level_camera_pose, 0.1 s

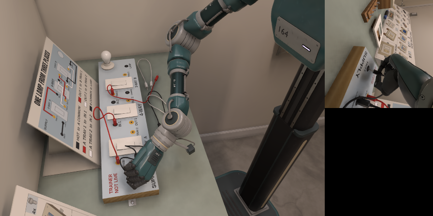R -98 725 405, -74 67 5, -11 -4 -99, 1, tips 17 34 106, 19 56 108, 7 44 64, -10 43 56, -22 41 51. Base. Camera 787, 1 72 69, 100 -1 0
R475681351426567505489496401001t500500500i500500500m500500500r500500500l500500500 B500500500

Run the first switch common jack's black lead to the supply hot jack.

R476682351426567505489496401000t501504498i501494496l501500501
